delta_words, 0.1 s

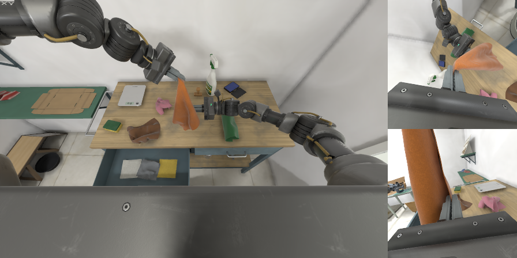R -22 500 419, -100 5 1, 1 -2 100, 2. L -49 318 416, 67 71 22, -64 70 -30, 2. Base. Head 0 59. Camera 1574, 0 86 52, 100 0 0

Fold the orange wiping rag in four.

R right 15 near 1 tipaway 2 cw 1 tipright 5 close 2 L left 7 down 5 near 1 tipnear 1 ccw 4 close 2
